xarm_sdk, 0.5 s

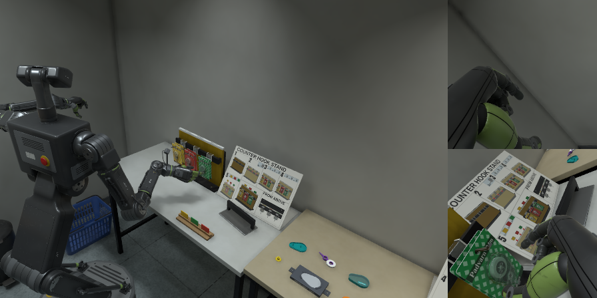R 513 -407 920, 91 -25 -33, -27 -96 -1, 39, tips 15 10 125, 15 84 126, 6 43 74, -10 41 66, -21 39 59. L 474 328 1123, 50 7 -86, -86 -12 -50, 38, tips 15 -10 124, 15 -83 126, 6 -44 74, -10 -41 66, -21 -39 59. Base. Camera -744 -1088 1829, 81 34 -47, 41 -91 5
right.set_servo_cartesian([513.3, -407.0, 919.9, -178.6, -70.7, -16.8])
right.set_gripper_position(343)
right.move_thumb(15.5, 9.8, 124.5)
right.move_index(15.2, 83.6, 125.6)
right.move_middle(6.1, 43.5, 74.0)
right.move_ring(-10.2, 40.7, 66.2)
right.move_little(-21.2, 39.1, 59.4)
left.set_servo_cartesian([474.1, 327.8, 1122.6, -149.8, -0.1, -81.9])
left.set_gripper_position(337)
left.move_thumb(14.6, -10.4, 124.3)
left.move_index(14.8, -83.3, 125.6)
left.move_middle(6.3, -43.7, 74.3)
left.move_ring(-10.1, -40.5, 66.4)
left.move_little(-21.1, -38.9, 59.3)
base.move(0.0, 0.0, 0.0)

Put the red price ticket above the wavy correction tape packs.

right.set_servo_cartesian([508.9, -404.8, 920.1, -178.7, -70.7, -17.0])
right.set_gripper_position(341)
right.move_thumb(15.6, 9.8, 124.5)
right.move_index(15.2, 83.5, 125.6)
right.move_middle(6.1, 43.5, 74.2)
right.move_ring(-10.2, 40.9, 65.7)
right.move_little(-21.0, 39.5, 59.6)
left.set_servo_cartesian([474.1, 327.7, 1122.7, -149.8, -0.2, -81.9])
left.set_gripper_position(336)
left.move_thumb(14.5, -10.5, 124.3)
left.move_index(14.8, -83.2, 125.6)
left.move_middle(6.3, -43.8, 74.1)
left.move_ring(-10.1, -40.6, 66.1)
left.move_little(-20.5, -38.9, 58.5)
base.move(0.0, -0.1, 0.0)
